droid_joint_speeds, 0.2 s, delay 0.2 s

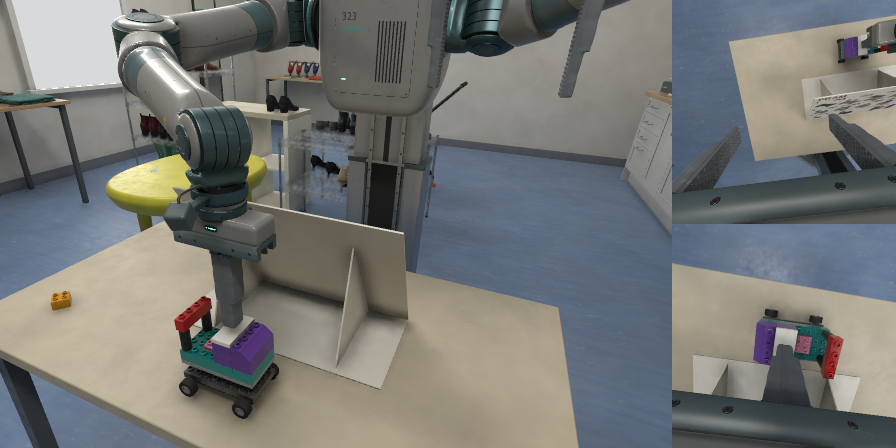R joints 82 10 -101 70 86 -76 -119, 680 -6 884, 0 0 -100, 1 -100 0, 0. L joints 114 50 -95 108 109 -99 58, 551 287 1215, 0 0 -100, 0 -100 0, 128. Torso joints 781. Base. Camera 1050 301 1249, -84 -34 -42, -39 92 3

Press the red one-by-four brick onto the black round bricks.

[-0.05, -0.03, 0.00, -0.08, -0.02, 0.02, -0.05, 1.00, -0.01, -0.01, -0.01, -0.04, -0.01, 0.00, -0.02, 0.00, -0.001, 0.000, 0.000, 0.00]
